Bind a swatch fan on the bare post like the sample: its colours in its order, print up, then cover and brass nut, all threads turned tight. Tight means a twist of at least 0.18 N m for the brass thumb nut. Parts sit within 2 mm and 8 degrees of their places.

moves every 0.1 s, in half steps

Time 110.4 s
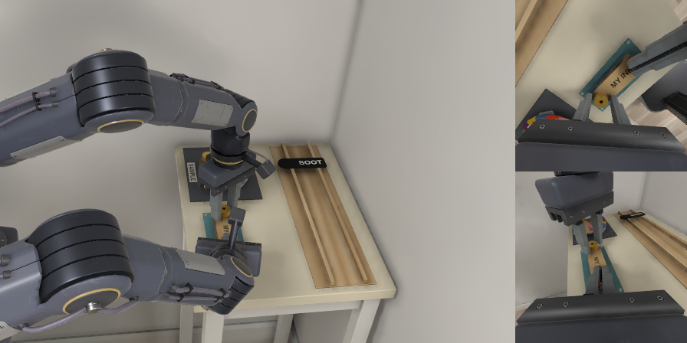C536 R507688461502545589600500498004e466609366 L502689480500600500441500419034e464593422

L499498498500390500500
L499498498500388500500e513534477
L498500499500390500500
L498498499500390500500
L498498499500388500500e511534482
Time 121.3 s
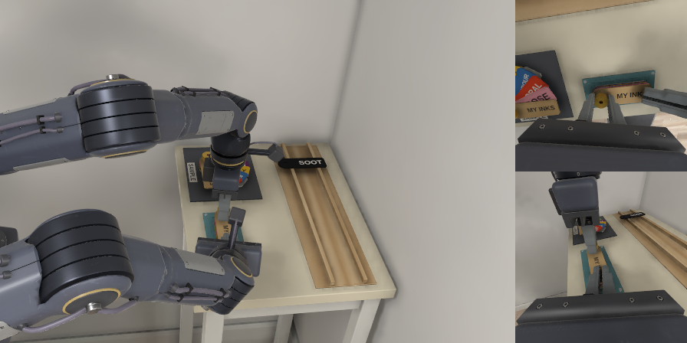C536 R507688461502545589600500498004e466609366 L503690479500600501498501400023e466598418

L498498499500610500500
L498498499500606500500
L498498499500608500500e490472526
L498498499500606500500
L498498499500606500500
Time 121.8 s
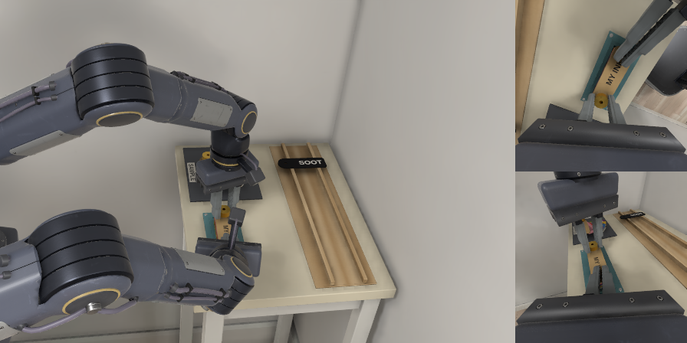C536 R507688461502545589600500498004e466609366 L503690479500600500409500458023e463590425

L498498499500606500500e489476532
L498498499500608500500
L498498499500610500500
L498498499500608500500e488480536
L498498499500608500500
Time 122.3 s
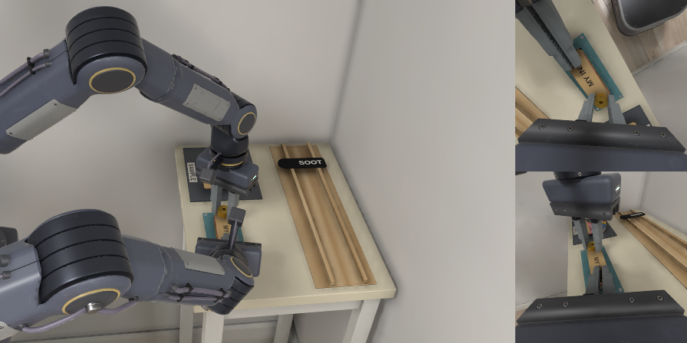C536 R507688461502545589600500498004e466609366 L502690479500600500416500554023e459583434

L498498499500608500500
L498498499500608500500e487486538
L498498499500606500500
L500498500500608500500
L500498500500606500500
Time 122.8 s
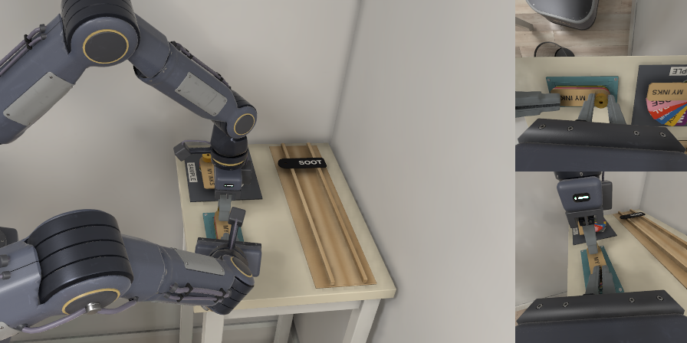C536 R507688461502545589600500498004e466609366 L502690479500600500501500600023e455578445

L498498499500608500500e490492535
L499498498500608500500
L499498498500608500500
L499498498501608498500
L499498498501608498500
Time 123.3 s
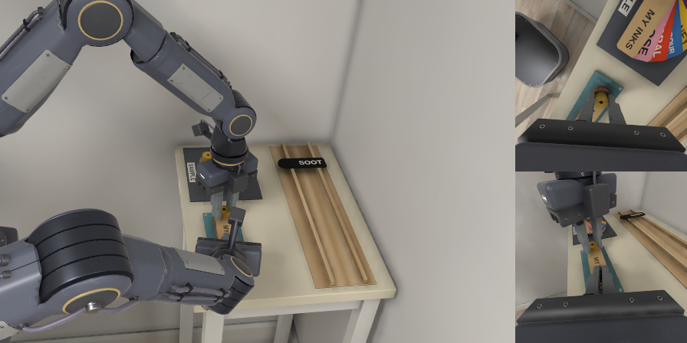C536 R507688461502545589600500498004e466609366 L502690479500600500585500552023e451576455

L499498498500596500500
L499498498500572500500e495502517
L499498498500558500500
L499498498500554500500
L499498498500552500500
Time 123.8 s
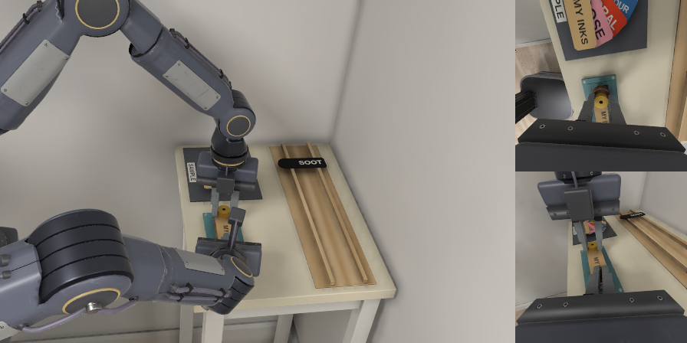C536 R507688461502545589600500498004e466609366 L502690479499600500600501491023e449576462

L498498499500552500500
L498498499500552500500
L498498499500552500500
L499498498500546500500
R498498499500500500500 L498498499500500500500
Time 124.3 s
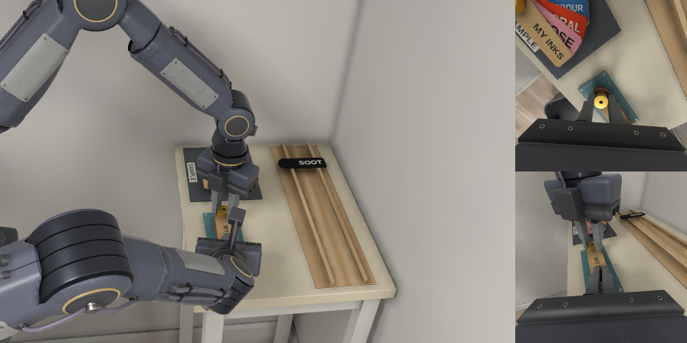C536 R507688461502545589600500498004e466609366 L502690479499600500587501451023e447576466

hold
hold
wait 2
L499498498501500498500
R499500498 L499498498501512498500
L499498498500526500500
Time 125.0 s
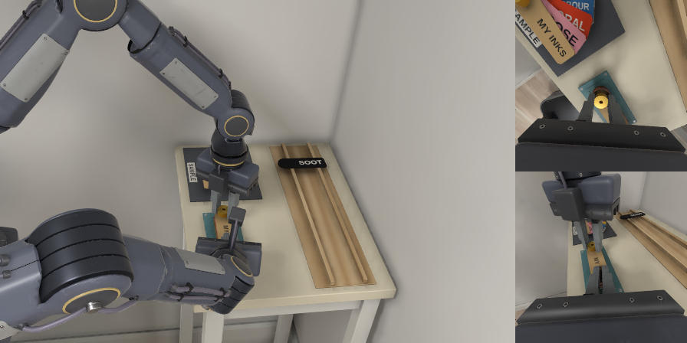C536 R507688461502545589600500498004e466609366 L502690479500600500589500455023e447576466

L498498499500532500500
R497502497 L498498499500532500500
L498498499500520500500
hold
R498502499 L498498499500504500500
